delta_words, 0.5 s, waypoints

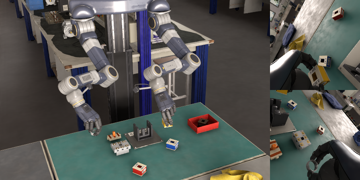R -220 875 1374, 0 100 0, 79 0 -61, 23, tips 15 28 124, 24 66 125, 6 65 124, -10 43 56, -22 41 51. L 121 877 1448, 26 96 5, -19 0 98, 36, tips 15 -20 124, 23 -71 125, 5 -71 125, -10 -43 56, -22 -42 51. Base. Camera 975, -2 44 90, 100 3 0

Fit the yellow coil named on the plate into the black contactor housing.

R left 1 tipaway 0 close 15t502513497i499491497m500496499r500500500l500500501 L left 105 up 7 away 5 ccw 11 close 15t503470491i498516496m500515495r500500500l501501501 B500500500
